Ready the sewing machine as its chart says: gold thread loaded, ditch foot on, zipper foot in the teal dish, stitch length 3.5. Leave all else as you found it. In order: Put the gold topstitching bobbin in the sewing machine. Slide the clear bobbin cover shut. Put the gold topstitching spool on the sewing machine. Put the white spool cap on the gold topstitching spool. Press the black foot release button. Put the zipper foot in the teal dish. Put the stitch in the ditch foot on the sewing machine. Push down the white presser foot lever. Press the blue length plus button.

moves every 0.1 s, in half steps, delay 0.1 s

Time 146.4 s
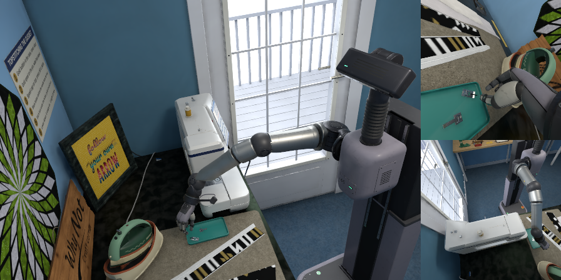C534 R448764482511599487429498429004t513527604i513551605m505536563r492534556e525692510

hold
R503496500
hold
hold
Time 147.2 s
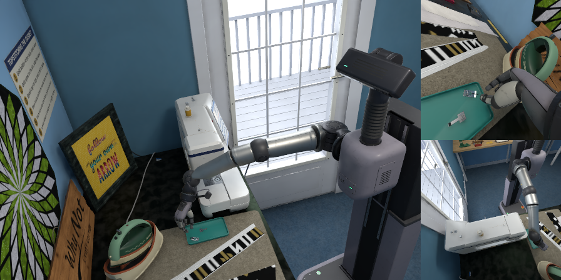C534 R449764483513598487431499428004t513527604i513551605m505536563r492534556e525690510

R535496479537466550500
R533498480537464550500
R532500482536464548500
R530500483533468543500e509452527
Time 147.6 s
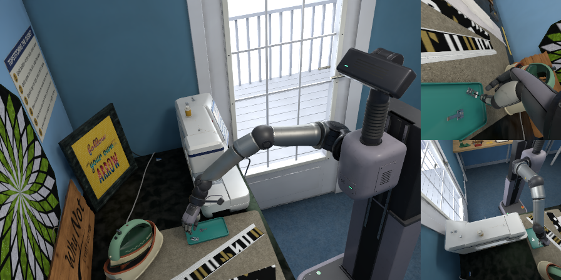C534 R453764480483598507448497415004t513527604i513551605m505536563r492534556e527675507

R529502484531472540500e502472561
R529506484527472535500
R528504486527472532500e491542641
R522496491525474534500e494558627
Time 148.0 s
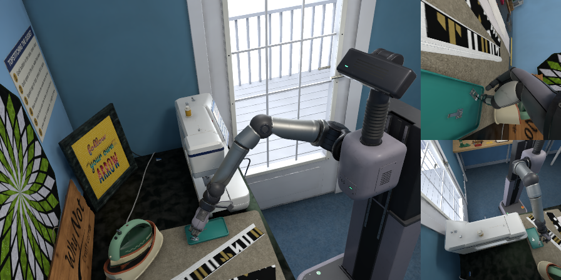C534 R457766478460590518463503407004t513527604i513551605m505536563r492534556e526674524

R515490492523478534500e501544581
Re502526541
R503494494505494512500
hold
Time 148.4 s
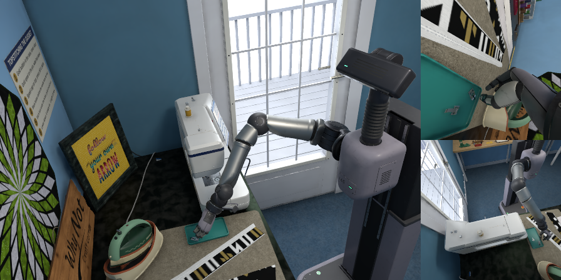C534 R459764477446581522471507404004t513527604i513551605m505536563r492534556e526680534

hold
hold
R488512508
R475524517e494510478
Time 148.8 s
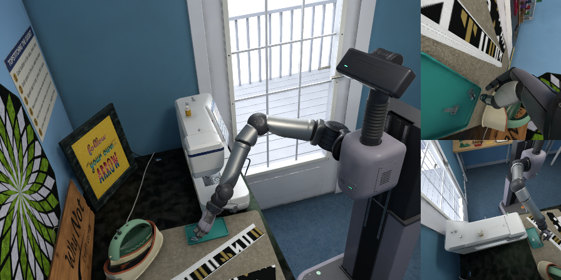C534 R458765477445581522472507404004t513527604i513551605m505536563r492534556e526681534

R468534524e493518477
R471534521e494522481
R481530515e495528491
R491524505e496526496
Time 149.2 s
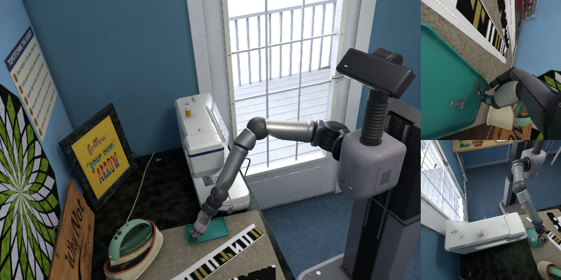C534 R453771481445581522471507404004t513527604i513551605m505536563r492534556e525685531

R499514501e496520498
R501506501e500508503
R505502509e502502511
R508502515i500502501e503502519
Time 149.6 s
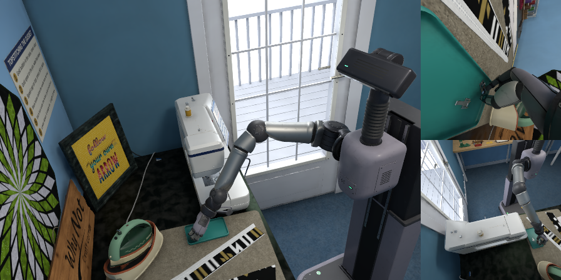C534 R452772481445581522472506404004t513527604i513551605m505536563r492534556e525687531

R508502520e502504520
R508502520e503504521
Ri500498499
R504504507501500499500
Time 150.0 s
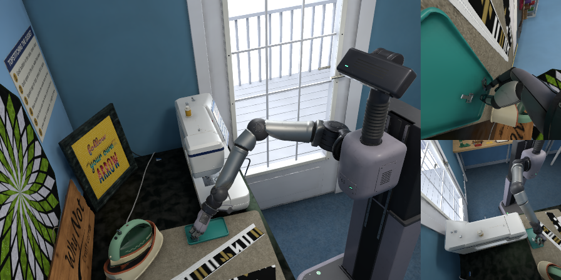C534 R453772484445581521472506404005t513527604i513554606m505536563r492534556e526687535

Ri501497499
hold
hold
R503492503i501496499
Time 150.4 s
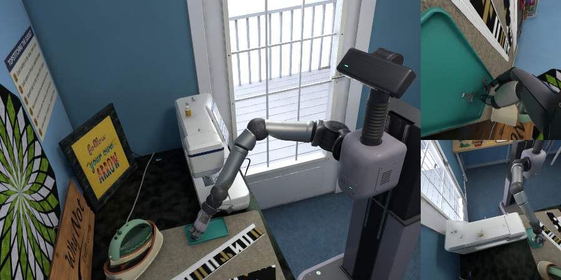C534 R453772484445581522472506404005t513527604i513554606m505536563r492534556e526687535

R506480500
R515468489i500496500
R528462477i499500500
R535462470i500501500
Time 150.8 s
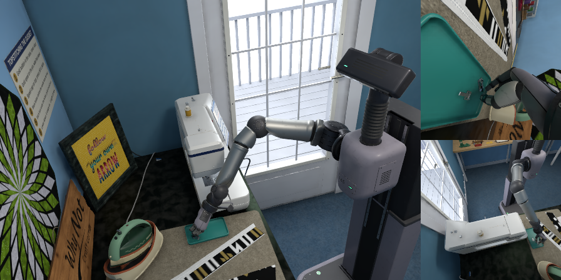C534 R455768483445581522472507404003t513527604i513550605m505536563r492534556e526683535

R532468473i500502500
R521478481
hold
hold
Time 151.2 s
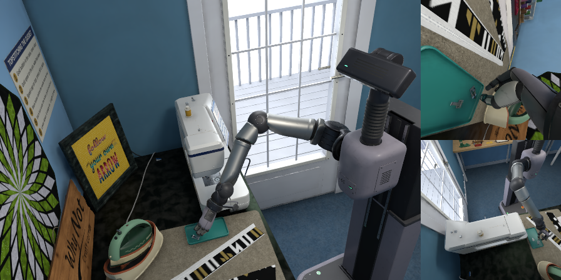C534 R459764480445581522471507404004t513527604i513551605m505536563r492534556e527679535

R503498497
hold
R501498499499502499500
R496500504489510483500
R487502509479520465500
R474496513469530455500
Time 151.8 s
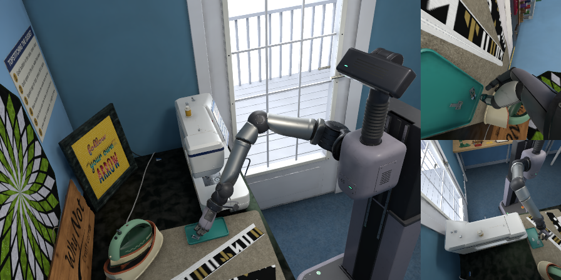C534 R459765480451585521469506405004t513527604i513551605m505536563r492534556e527676530

R465486513467534455500e505472360
R464480514467534455500e502508395
R468486516467534452500e494542440
R472494517465532450500e488564473
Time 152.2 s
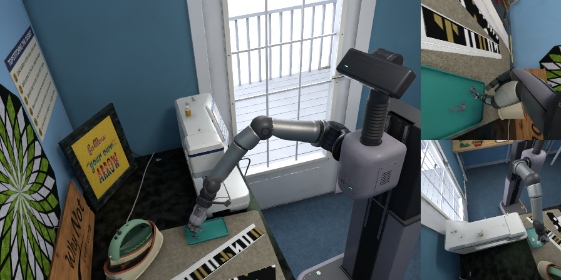C534 R454764482480598510452499412004t513527604i513551605m505536563r492534556e527674510

R474498516465532450500
R475498514467532452500
R478498515468530453500
R487498512477522466500
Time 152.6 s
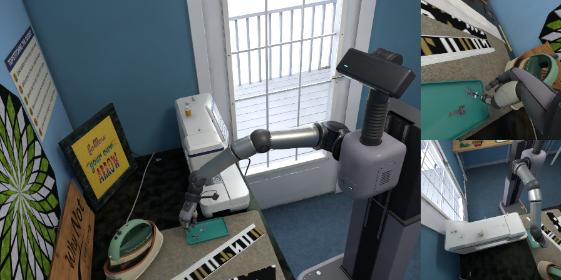C534 R450764484510599490435499424004t513527604i513551605m505536563r492534556e524690511

R495498507488512481500
hold
hold
hold
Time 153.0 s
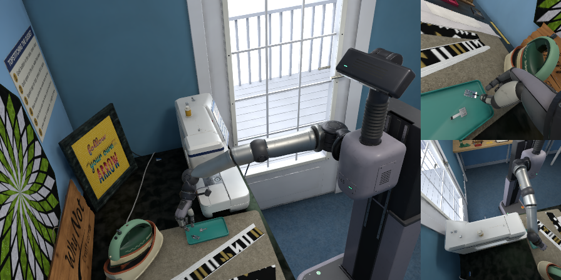C534 R449764485521596482430502429004t513527604i513551605m505536563r492534556e524698514

R507516493500504500500
R512530486500506500500
R515540484501506501500
R513540485500504503500
